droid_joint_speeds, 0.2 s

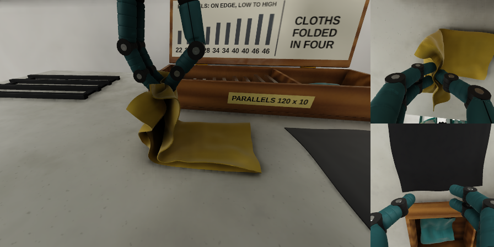R joints 114 93 -88 116 108 -84 -44, 423 -313 154, 0 3 -100, 0 100 3, 51, tips 0 -34 145, 12 34 147, -12 34 146. L joints 131 51 -103 117 -72 69 -5, 393 74 104, 1 7 -100, 0 -100 -7, 0, tips 0 13 145, 12 -3 147, -12 -4 147. Torso joints 442. Base. Head 8 30. Camera 194 13 156, 86 12 -50, 14 -99 0

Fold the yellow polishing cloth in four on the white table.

[0.00, 0.01, 0.00, 0.00, 0.00, 0.00, 0.00, 0.59, 0.000, 0.000, 0.000, 0.000, 0.000, 0.000, 0.000, 0.000, 0.000, 0.05, -0.40, 0.03, -0.25, 0.07, 0.16, 0.14, 1.00, 0.000, 0.000, 0.000, 0.000, 0.000, 0.000, 0.000, 0.000, 0.000, 0.000, 0.000, 0.000, 0.00, 0.00, 0.00]
